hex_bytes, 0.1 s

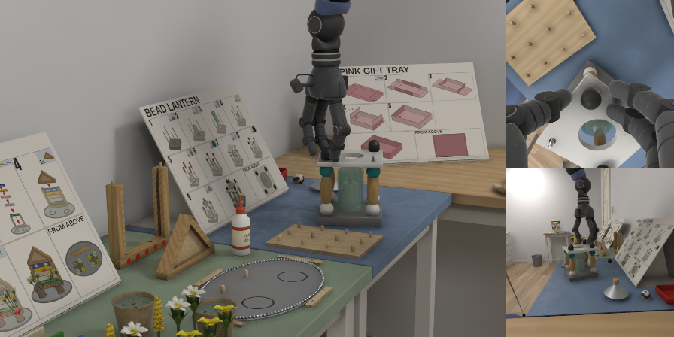R 151 370 1764, 1 100 0, -42 0 91, 42, tips 0 -33 177, 15 31 178, -15 32 178. Base. Camera 538, 0 23 97, 100 2 0

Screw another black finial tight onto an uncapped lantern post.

800800800800800800C338008408008007CB8018007CF800800800800
